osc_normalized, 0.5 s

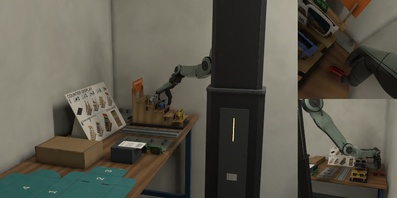R 512 519 80, 13 -2 -99, 7 100 -1, 43, tips 20 25 148, 28 87 150, 5 88 149, -16 88 145. Base. Camera -1875 -138 656, 93 30 -21, 30 -95 -1

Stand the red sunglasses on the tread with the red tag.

[0.011, -0.002, -0.080, 0.004, -0.006, 0.064, 0.26, 0.000, 0.000, 0.000, 0.000, 0.000, 0.000, 0.000, 0.000, 0.000, 0.000, 0.000, 0.000, 0.000, 0.000, 0.000]
